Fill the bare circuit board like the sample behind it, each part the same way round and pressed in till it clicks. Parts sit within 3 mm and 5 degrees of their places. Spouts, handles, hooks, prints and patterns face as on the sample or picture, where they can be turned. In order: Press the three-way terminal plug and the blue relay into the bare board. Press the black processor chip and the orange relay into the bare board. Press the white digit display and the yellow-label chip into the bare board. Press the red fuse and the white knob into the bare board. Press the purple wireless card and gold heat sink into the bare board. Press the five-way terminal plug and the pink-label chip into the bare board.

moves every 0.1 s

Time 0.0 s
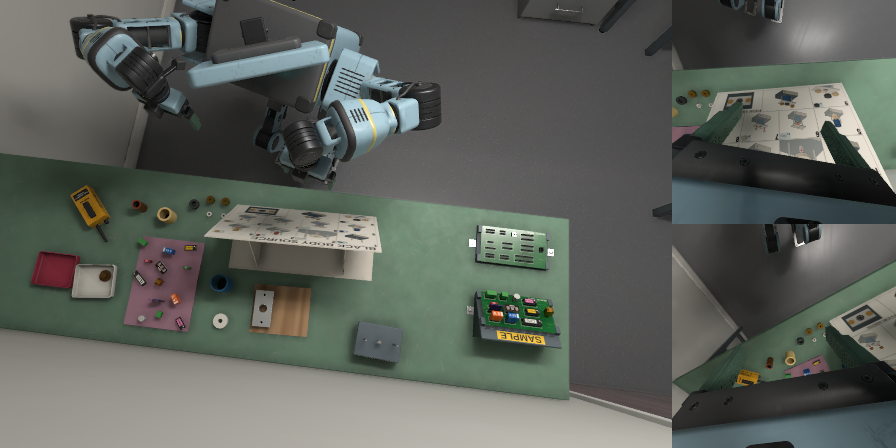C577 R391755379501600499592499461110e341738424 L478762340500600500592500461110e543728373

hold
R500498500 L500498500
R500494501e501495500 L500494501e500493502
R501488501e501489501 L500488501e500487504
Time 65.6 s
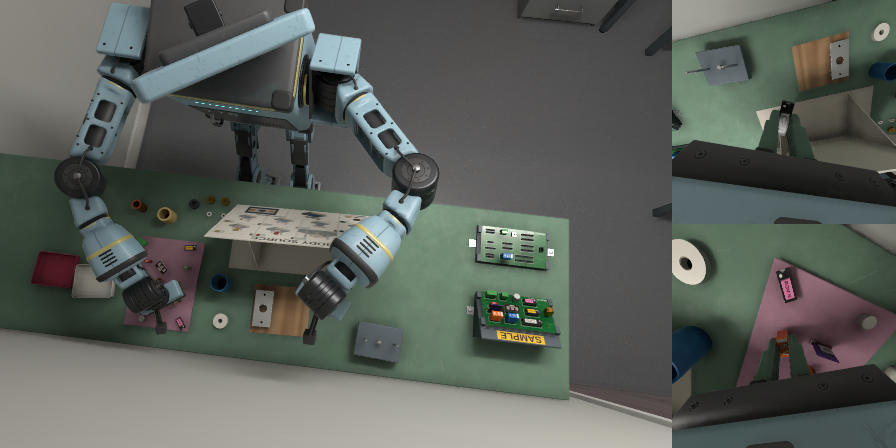C577 R376819266501600500412501453014e344741332 L487761263499600500415500553014e536716323

hold
hold
hold
R500497500 L500500500500497500500
R500494500 L500500500500494500500
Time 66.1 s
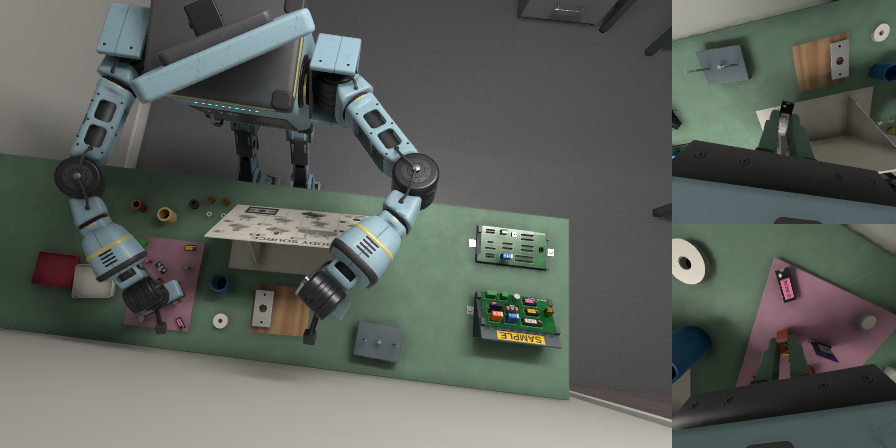C577 R376819266500600500412500453014e344741332 L487761263500600500414500551014e536716323

R500488500 L500500501500489500500
R501483500 L500500501500483500500
R504475500500499500500 L500500500500478500500e499494501
R507471501501497500500 L500500500501474500500
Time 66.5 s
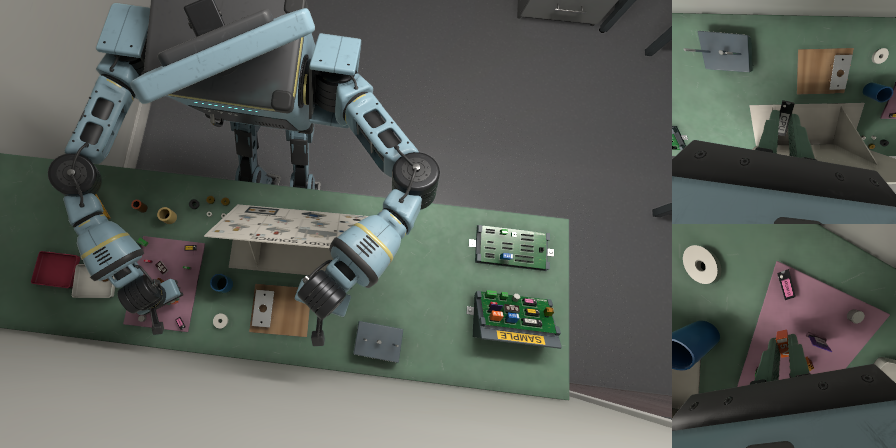C577 R377812266500600500412500452014e343737332 L487762263500600500404500530014e536715323

R513465501500494500500 L500500500501472500500
R519463501500492500500 L500500500500472500500
R525462502500491500500 L500500500500472500500
R531462503501491500500e519478497 L500500500500471500500
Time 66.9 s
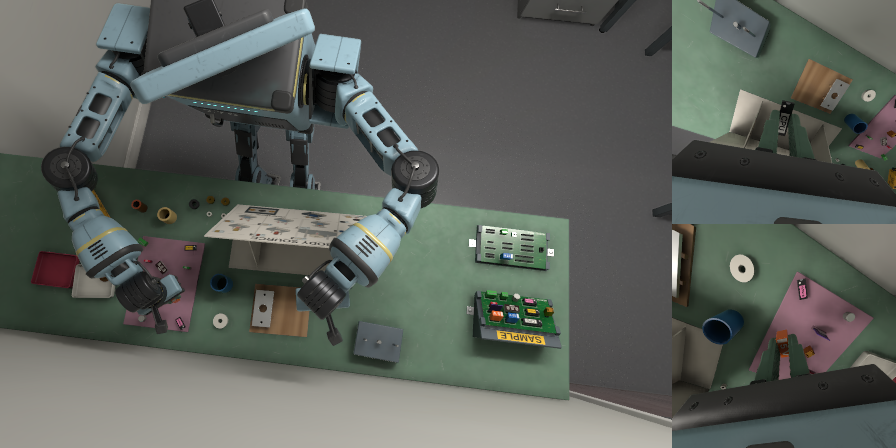C577 R384796267501600500418500443014e346728332 L487761263500600500401500488014e536714323

R535461502501490500500 L500500500500470500500
R537462502500490501500 L500500500500471500500
R536466503500490500500 L500500500501472500500
R532471503500490500500 L500500500501472500500
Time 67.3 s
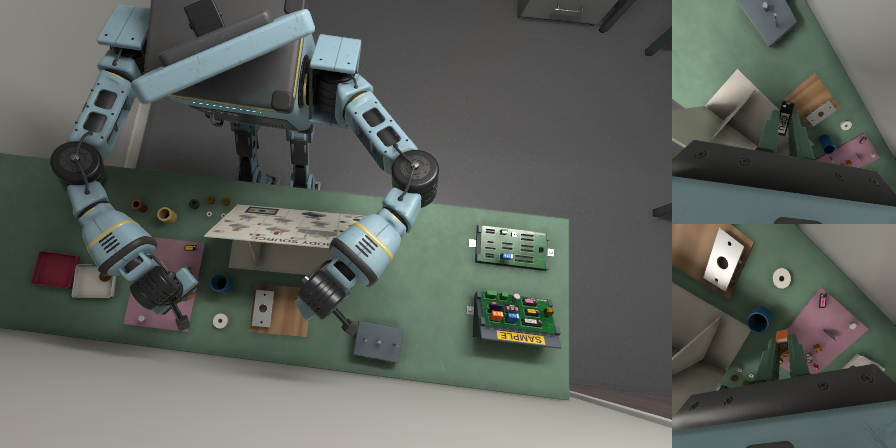C577 R400780268500600500428500431014e357720330 L487762263499600500415500447014e536713323

R525478502500492500500 L500500500500476500500
R520483501500492500500 L500500500500481500500
R513489500500494500500 L500500500500487500500
R508494500500496500500 L500500500500492499500
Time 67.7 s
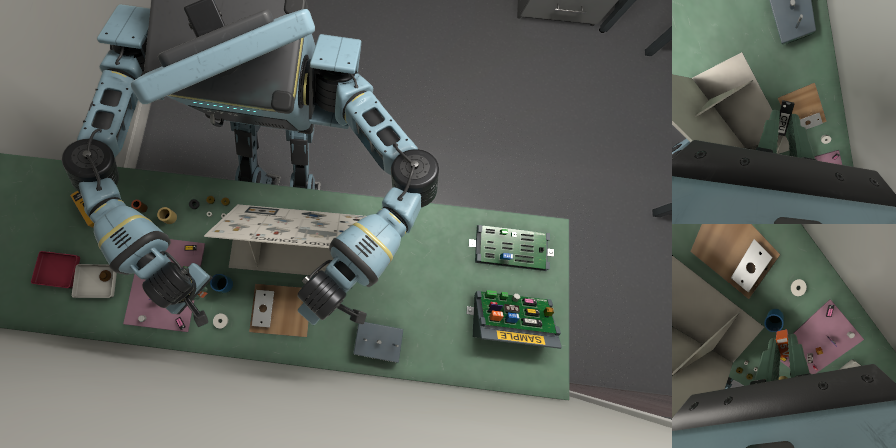C577 R409772268500600500436500423014e364717330 L487762263499600500435500424014e536713323

hold
R501500500 L500499500500499500500
hold
hold
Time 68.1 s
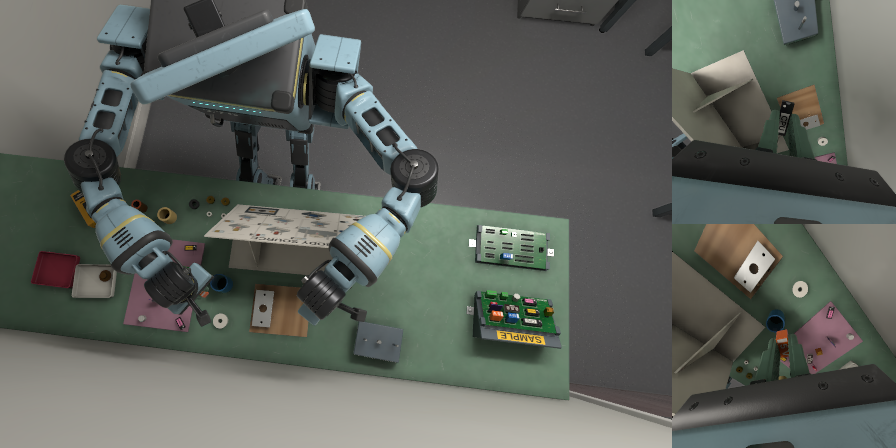C577 R410771268500600500437500422014e365717330 L487761263500600500437500422014e536713323

hold
B500501501
B500504503
B500508506
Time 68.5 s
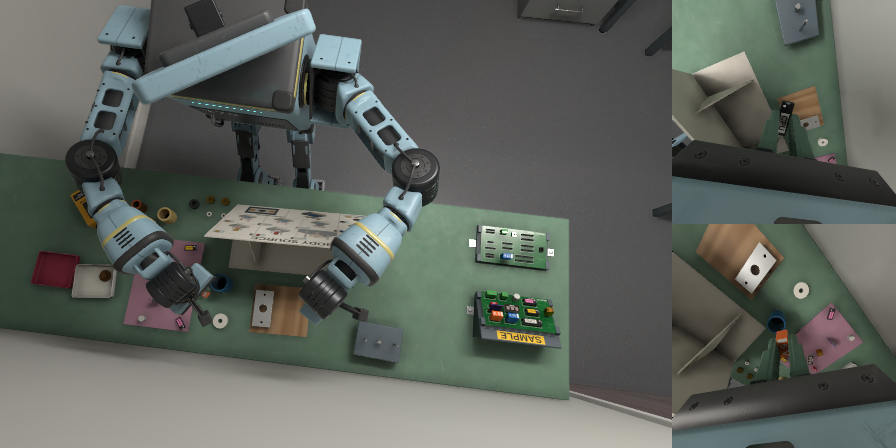C577 R411771268500600500438500422014e366717330 L488761264500600500438500422014e537713324

B500511509
B501514511
B501517513
B501520515
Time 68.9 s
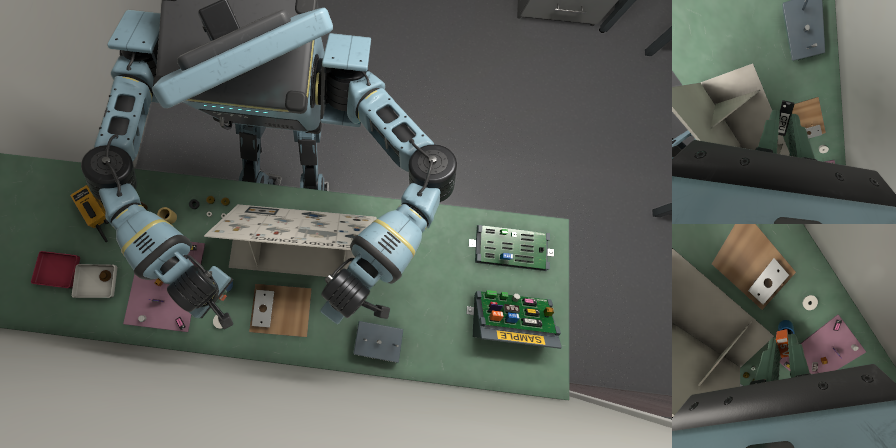C577 R423771266500600500440500420014e374717327 L500761264500600500441500420014e545713326

B501522517
B501525520
B500528522
B500530523
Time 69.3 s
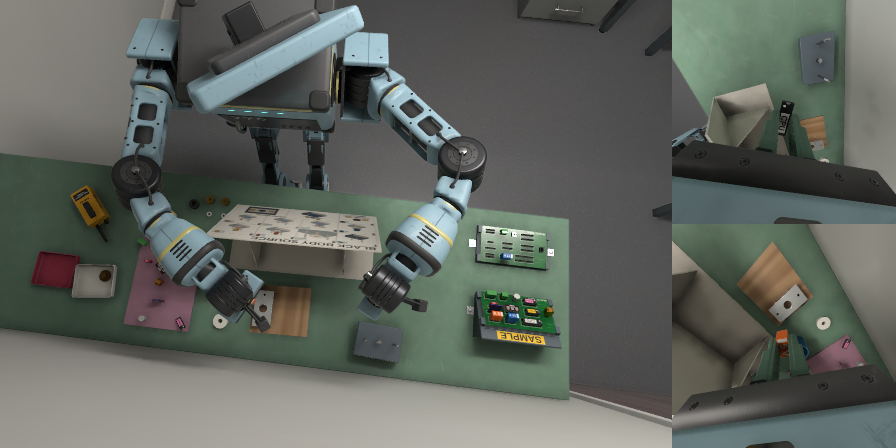C577 R443771264500600500445500416014e390717321 L520761267500600500446500416014e560713331

B501532525
B501533526
B501535527
B501536528
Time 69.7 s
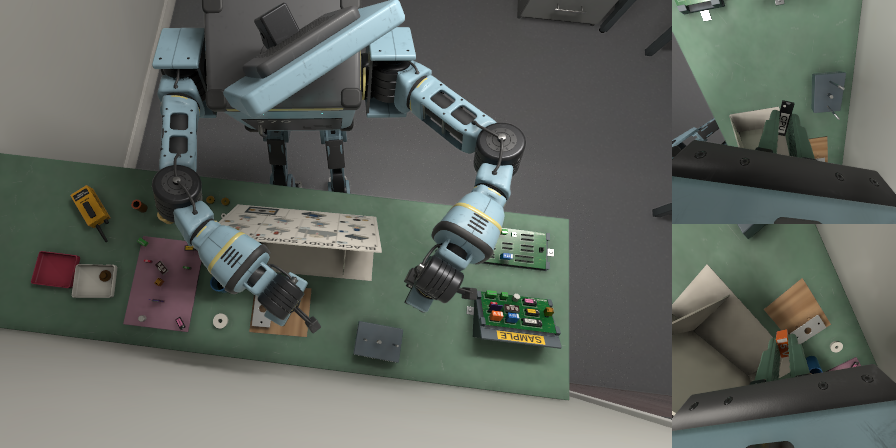C577 R466771263500600500451500413014e412717316 L543761271500600500452500412014e581713338

B501537529
L500500500 B501538530
B501540531
B500539531
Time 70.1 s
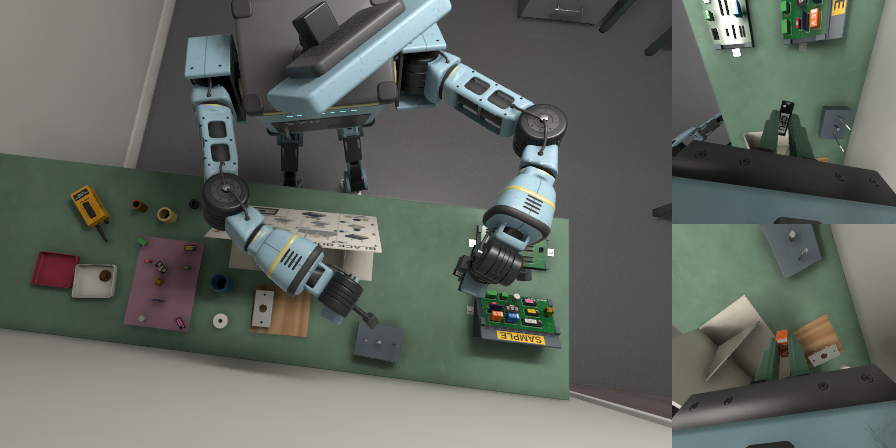C577 R500771264500600500461500408014e437717312 L575761280500600500461500408014e603713349

B500539531
B501539531
B501539530
B501538529
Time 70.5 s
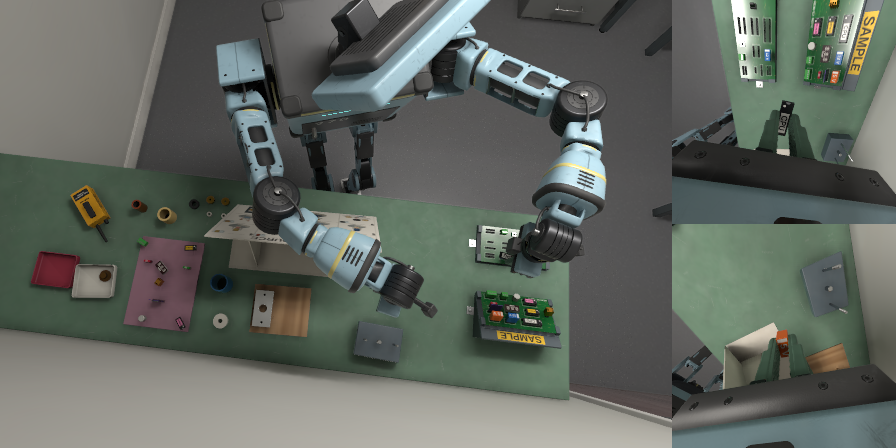C577 R530771268500600500469500405014e463717310 L604761291500600500470500405014e625713363

B501537529
B501536529
B501534527
B501533525
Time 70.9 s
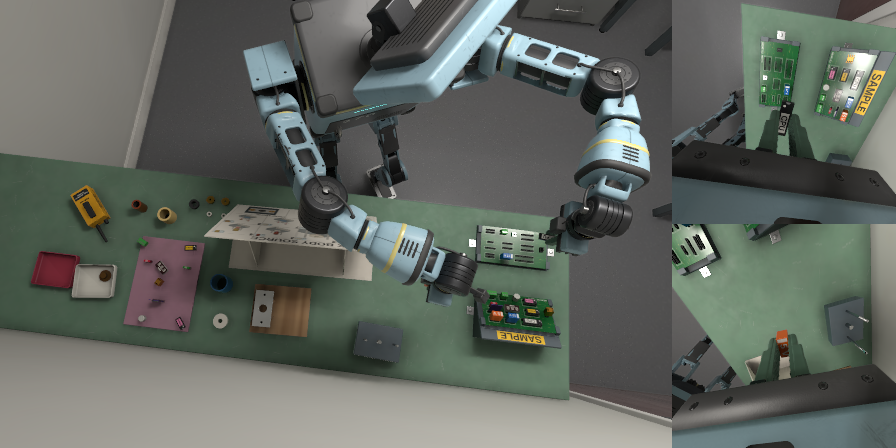C577 R557771274500600500477500403014e487717310 L629761303500600500478500403014e644713377

B501531524
B501529523
B500527521
B500524519
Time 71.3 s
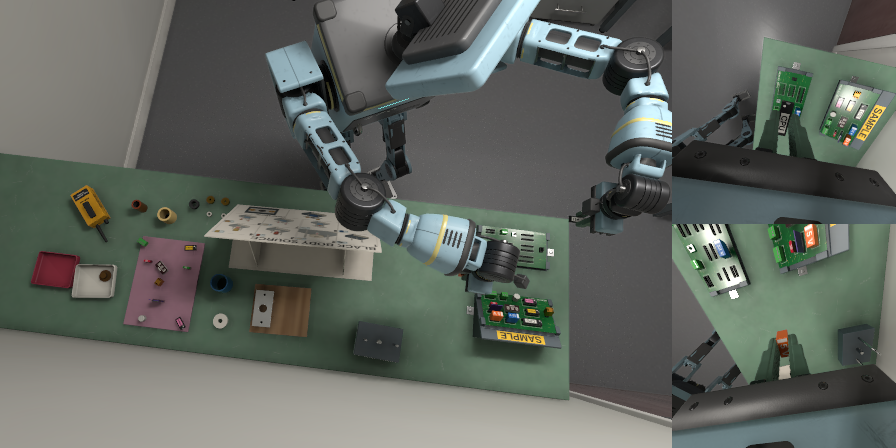C577 R579771281500600500484500401014e507717312 L648761315500600500484500401014e659713390

B501521517
B501519515
B501516512
B500513510
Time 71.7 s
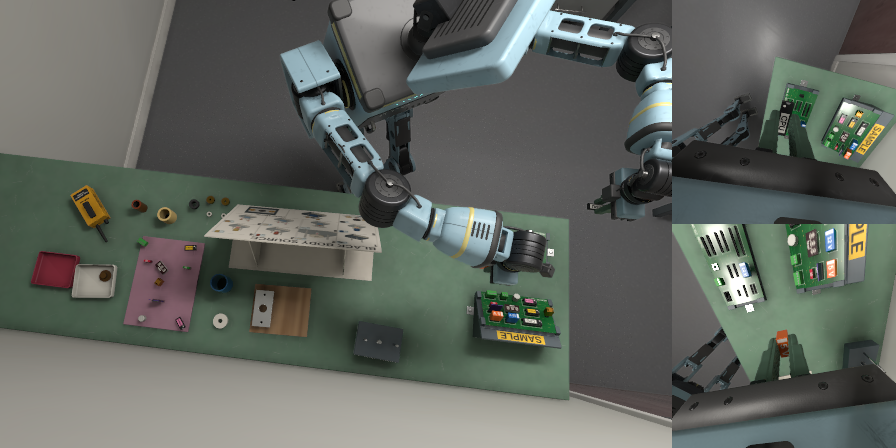C577 R592771286500600500488500401014e520717314 L660762322500600500489500401014e668713398

B500510508
B500507505
B500503502
hold
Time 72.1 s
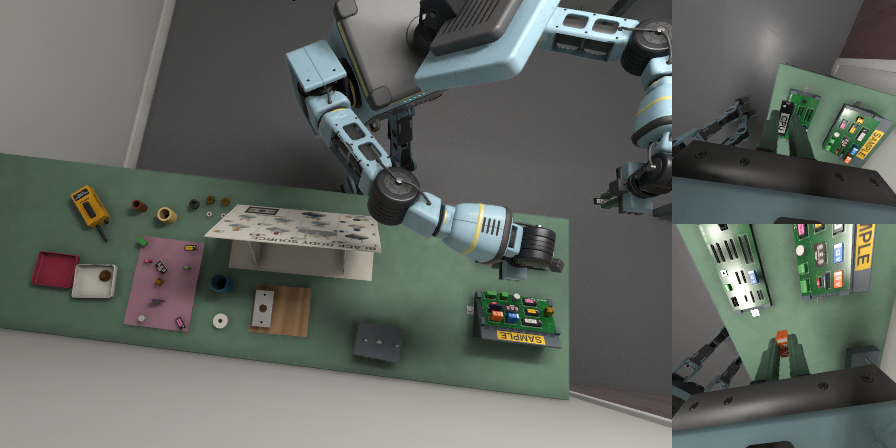C577 R596771288500600500490500401014e524717315 L663761325500600500490500401014e671713402

hold
hold
hold
hold
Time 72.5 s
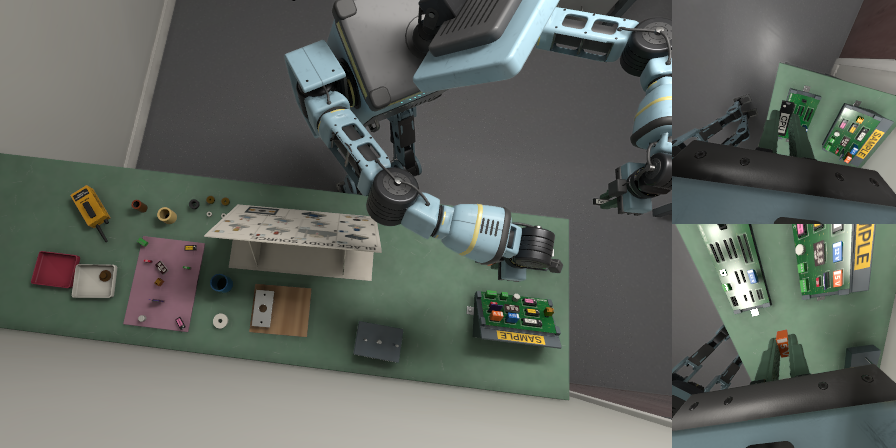C577 R595771287500600500490500401014e524717315 L663761325500600500490500401014e671713402

R502504501 L501504497
R504508503 L503508493
R507516506 L505516489
R511523508 L505523487
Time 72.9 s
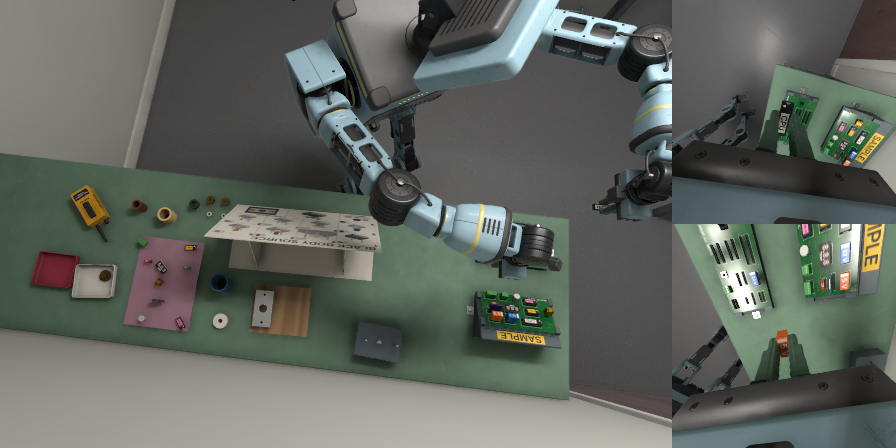C577 R598776289500600500490500401014e526719315 L664766321500600500490500401014e670715399

R516532512 L504532490500499499500
R519538515 L502539495
R520542516500501499500 L501543499
R520543515 L501543500
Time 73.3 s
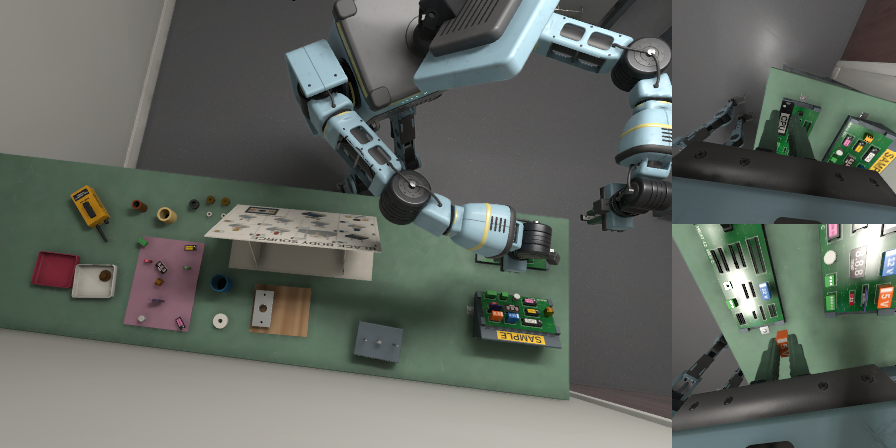C577 R605791295500600500489500401014e532728318 L665781319501600500491500400014e671722397

R516543513 L501539500
R512540510 L500534500
R508534506 L500526500
R505527504 L500519500
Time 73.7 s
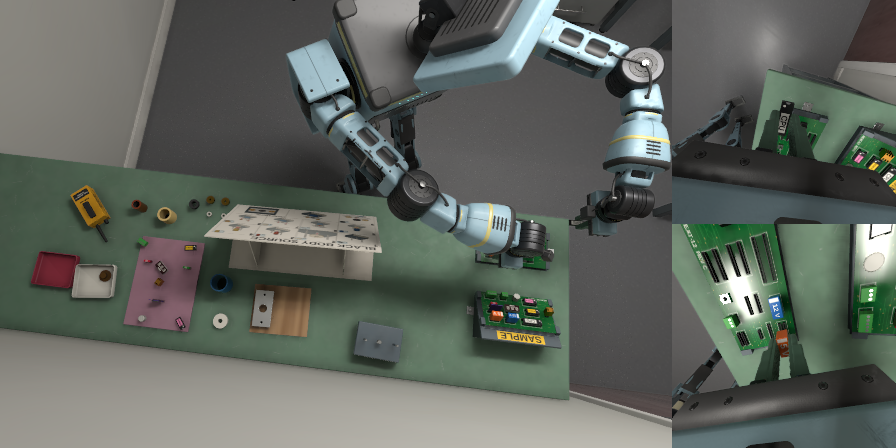C577 R611810299500600500489500401014e539739322 L665797319500600500491500400014e672728396

R502517501 L500510500
R501511501 L500504500
R500505500
hold
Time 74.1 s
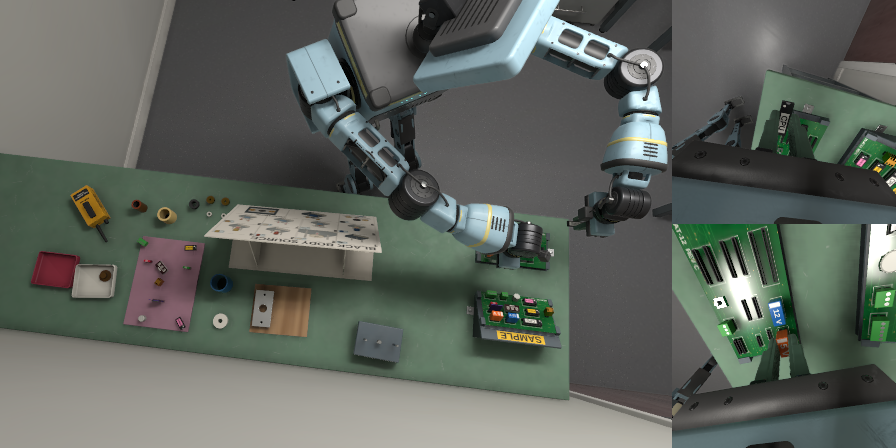C577 R611814299500600500489500401014e540743324 L665799319500600500491500400014e672730396

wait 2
R499501500
R499502499
R499503499501500500500
R500504500
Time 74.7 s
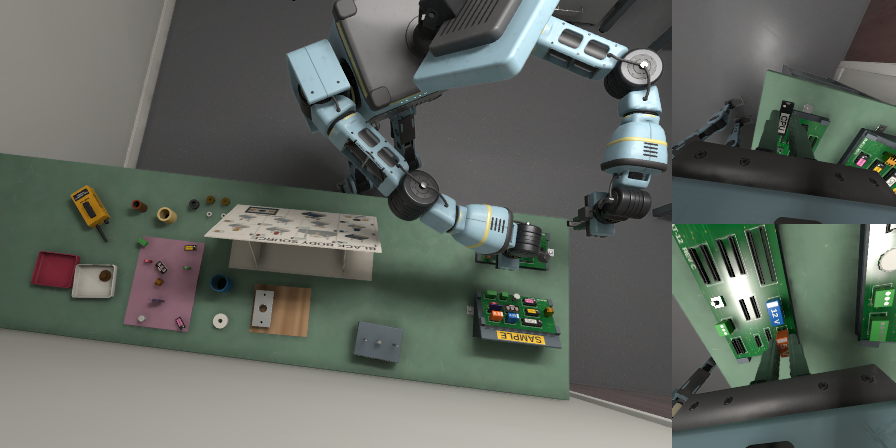C577 R611815299500600501489501401014e540743323 L665799319500600500491500400014e672730396

R500504501
R500504500
R500503500
hold
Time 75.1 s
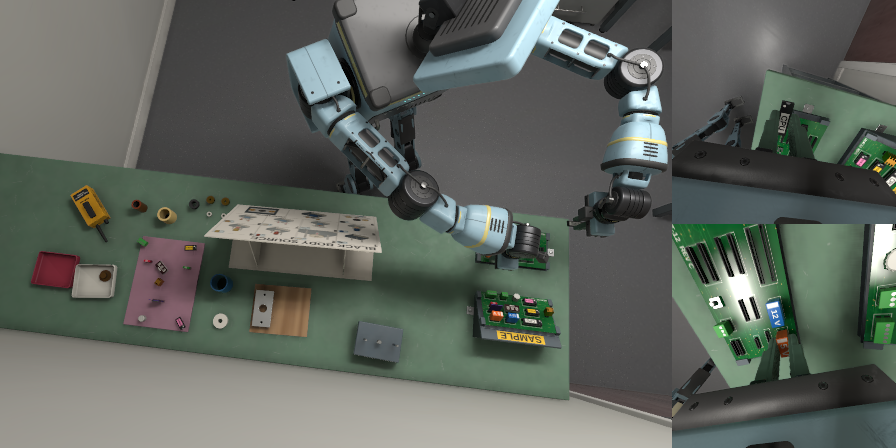C577 R611816299500600501489501401014e540744324 L665799320500600500491500400014e672730396

hold
R499508500500500501500
R498514501
R497519501
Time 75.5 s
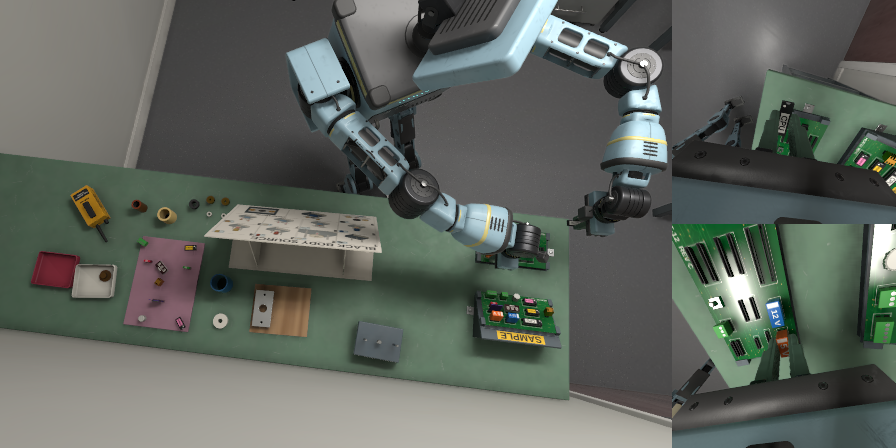C577 R611816299501600500488500401014e541744324 L665798320500600500491500400014e671730396

R497524501501500502500
R497525501
hold
R497520501
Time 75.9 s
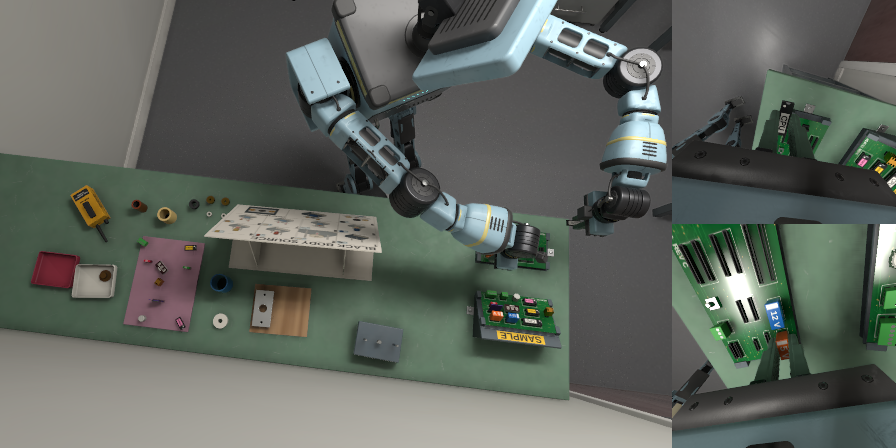C577 R611817299500600500488500401014e542745325 L665799320500600500491500400014e671730395

hold
R497518501
R498512501
R499505500
R500501500500500500500
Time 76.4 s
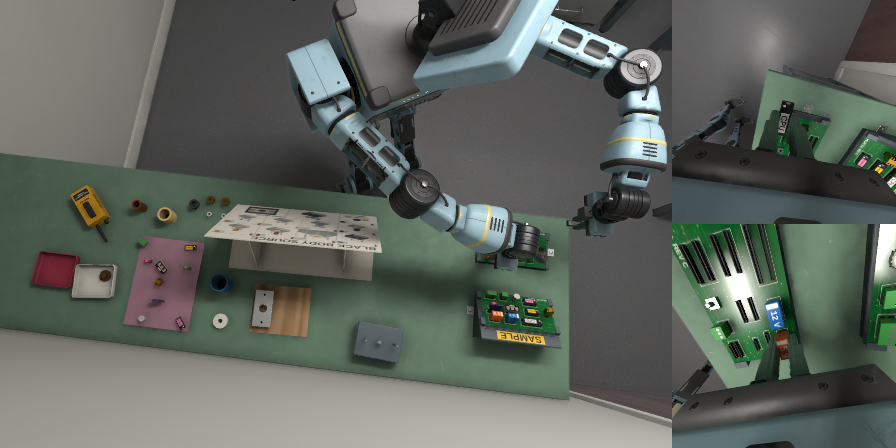C577 R611817299499600500488500401014e541745324 L665799320500600500491500400014e672730395

R500498500
R500497500
hold
hold
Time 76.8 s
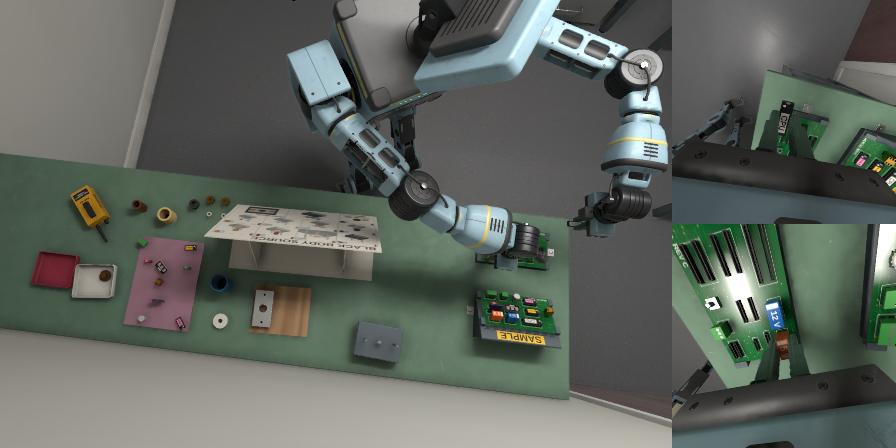C577 R611817299500600500488500401014e541745324 L665799319500600500491500400014e672730396

hold
R500500500
hold
hold
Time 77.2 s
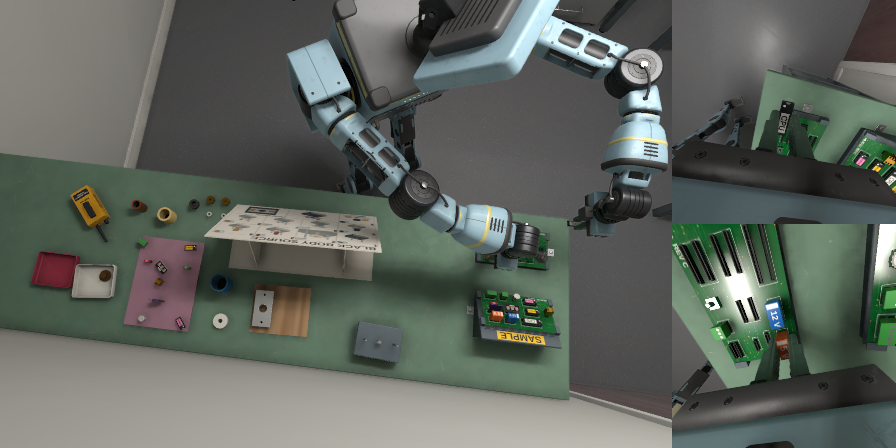C577 R611817299500600500488500401014e541745324 L665798319500600500491500400014e672730396

hold
hold
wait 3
R500500500500500500510
R500500500500500500506
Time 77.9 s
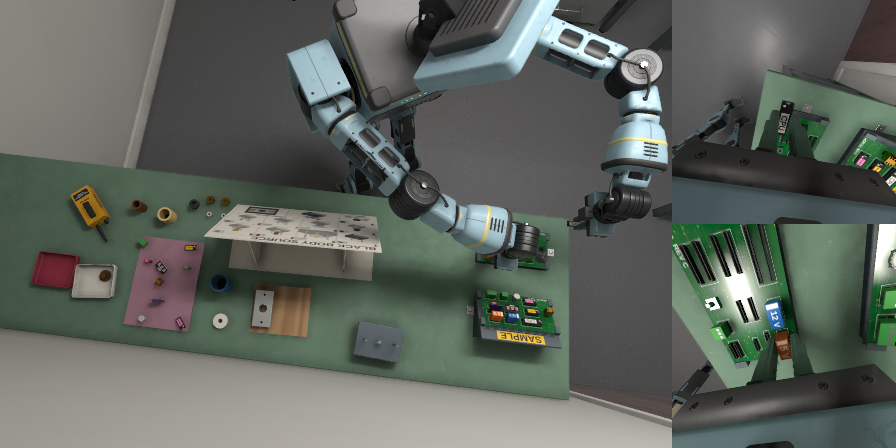C577 R611817299500600500488500401024e541745324 L665799319500600500491500400014e672730396

hold
R500498500 L498501499
R500494500 L496500497
R499489499 L492500494
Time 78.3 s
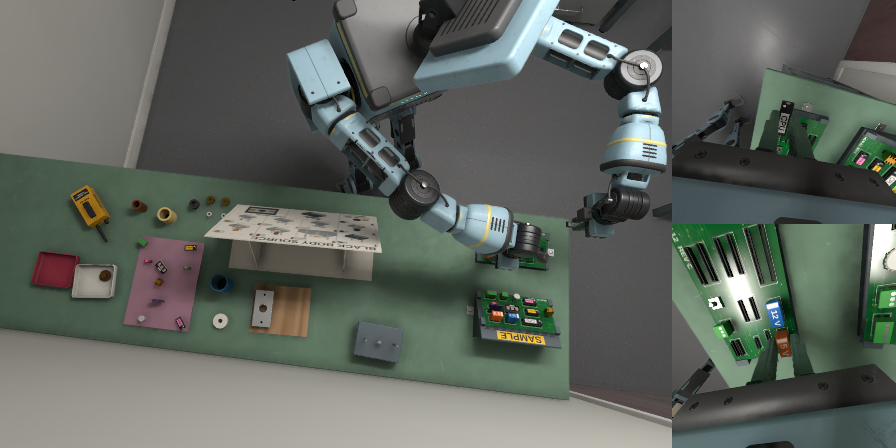C577 R611815299500600500488500401020e541744324 L664799319500600500491500400014e671730395

R497485498500502500500 L488500492500501500500
R493479495500504500500 L482501488
R489473492500506500500 L477500484500501500500
R484468487500509500500 L473501480
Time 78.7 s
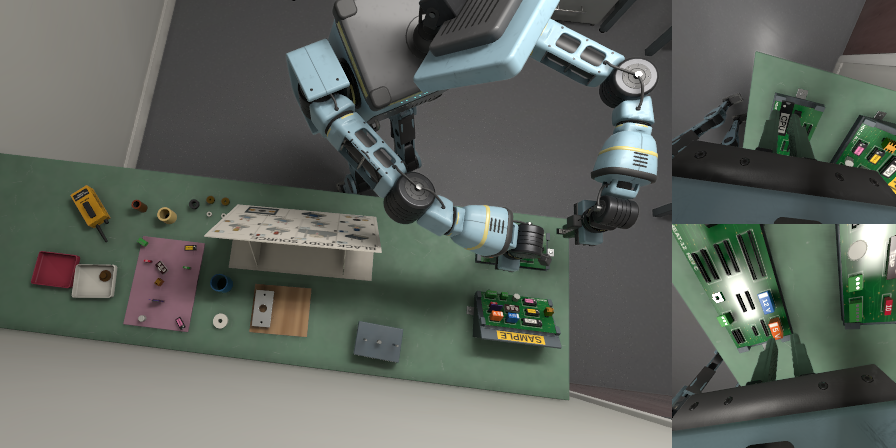C577 R607805296500600500481500402020e537738320 L655799313500600500489500401014e668730389

R480464483500510500510 L471503478500501500500
R476461479500511500500 L469507478
R472461477500511500500 L470512478500501500500
R470463476501511500500 L474519481
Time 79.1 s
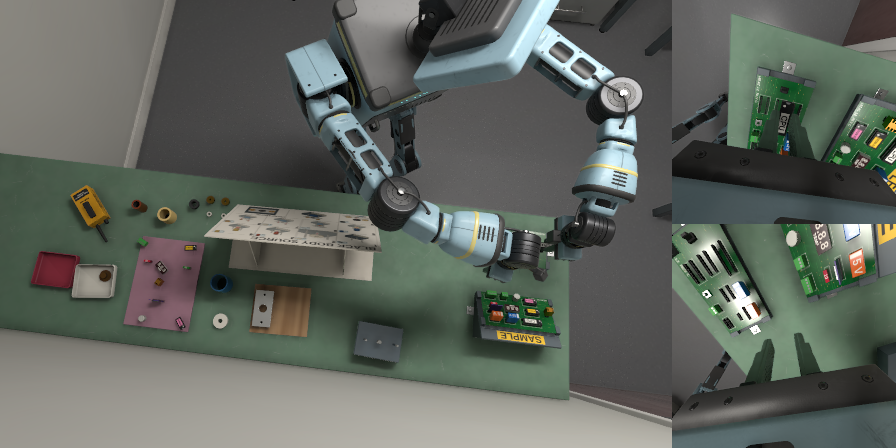C577 R596788287500600500465500406030e526727314 L642803303500600500488500401014e659732379

R470463475500511500500 L477525483
R472467476500510501500 L483527487
R474471478500510501500 L488527491500501500500
R478479482500510500500 L493523495
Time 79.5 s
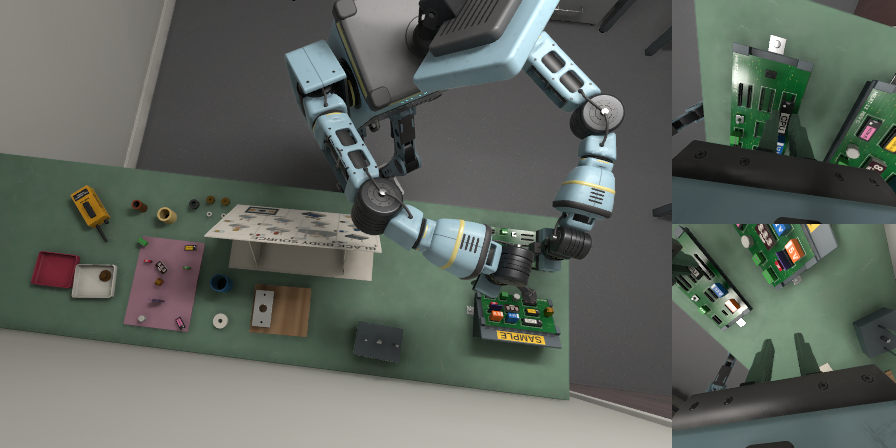C577 R584775278500600500451500413030e516720310 L635814299500600501487501401014e652739372

R482485486500510500500 L497518498
R487491490500508500500 L499511499
R492496493500505500500 L501506500
R496499497
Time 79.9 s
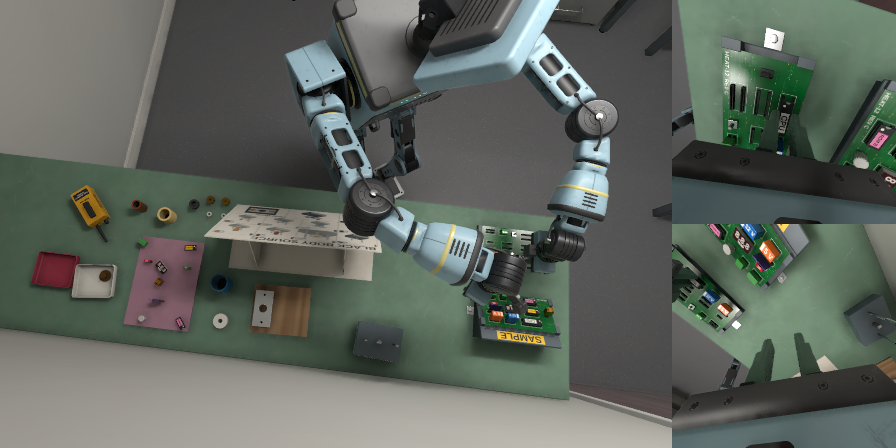C577 R579771274500600500442500418030e511717309 L635818298500600500487500401014e651742371

R499500499500501500500
hold
hold
L500501500
hold
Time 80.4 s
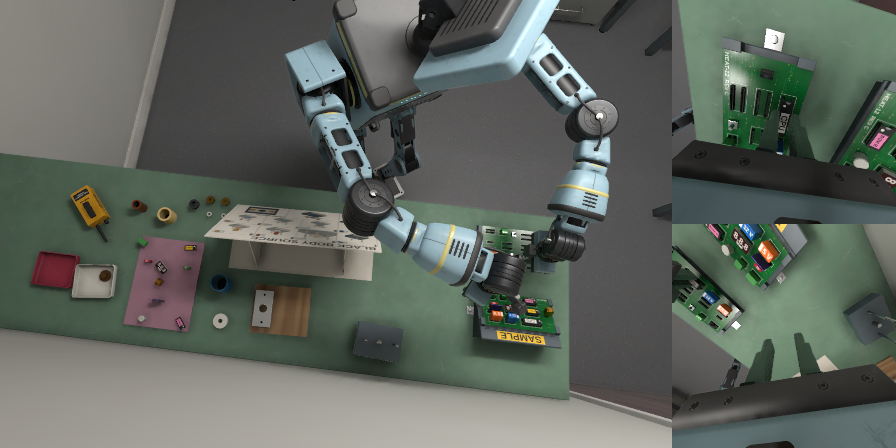C577 R579771274500600500442500419030e511717309 L635818298500600500487500401014e651742371

L500503500
L500504499
L500504500
L500503500
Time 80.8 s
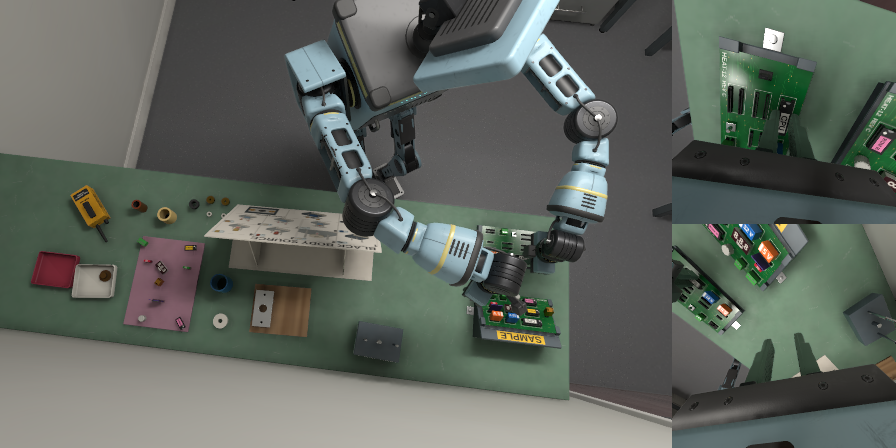C577 R579771274500600500442500419030e511717309 L635820298500600500487500401014e650743371

L500503501
hold
hold
L500508501
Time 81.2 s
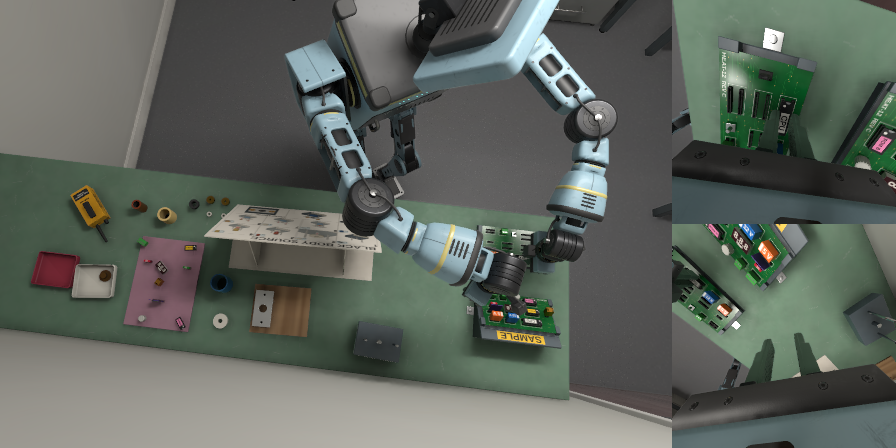C577 R579771274500600500442500419030e511717309 L635820298500600500487500401014e650743371

L500514502
L500519503501500500500
L500523503
L500523503
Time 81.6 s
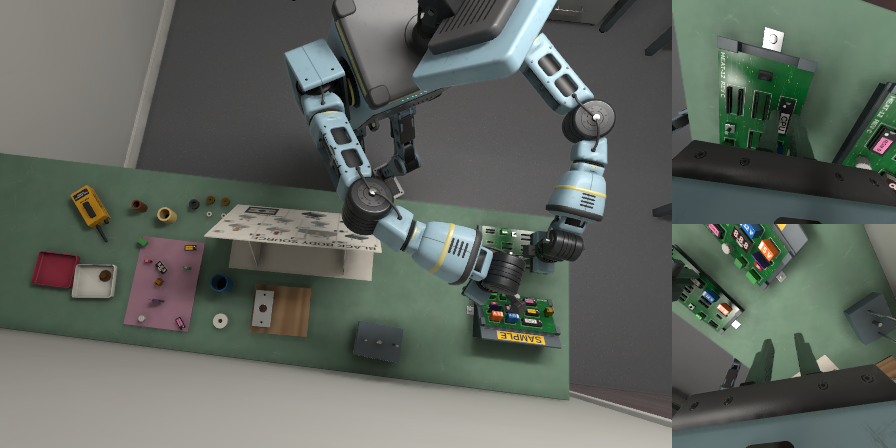C577 R579771274500600500442500419030e511717309 L635820298500600500487500401014e650744371

L500523503502500500500
hold
hold
L500514502
L500507501501500500500
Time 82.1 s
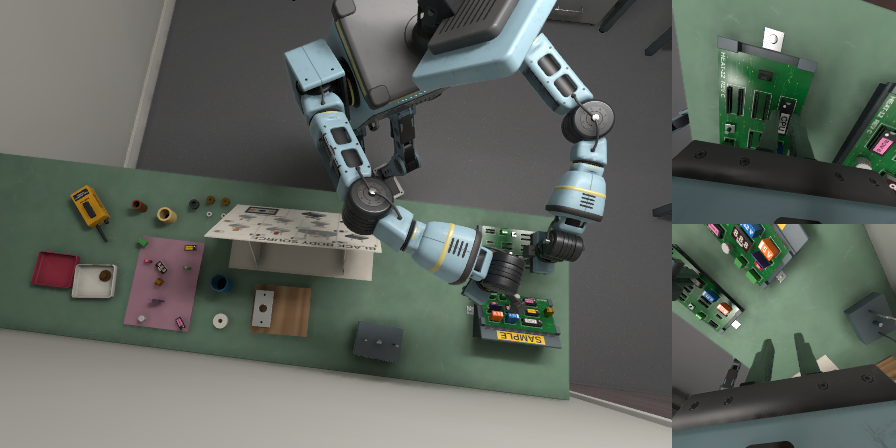C577 R579772274500600500442500419030e511718309 L635820298500600500487500401014e650744370

L499502501500500500500
L499498500
hold
L499497500
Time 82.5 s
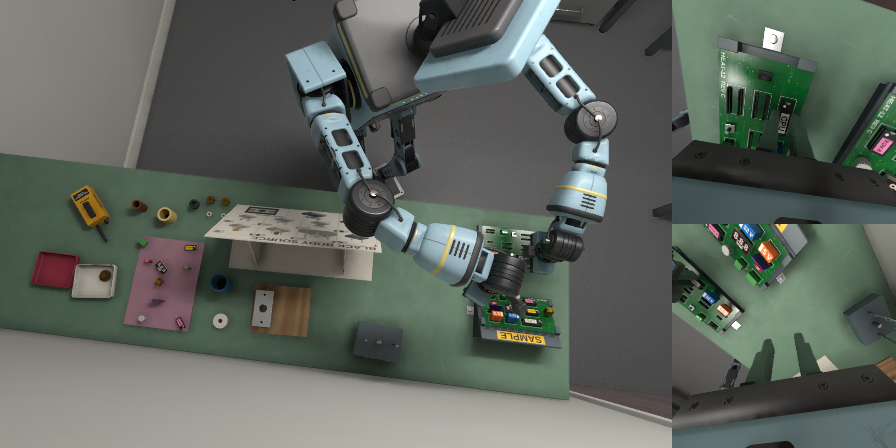C577 R579771273500600500442500419030e511717309 L635820298500600500487500401014e651743371

hold
hold
L500500500
hold
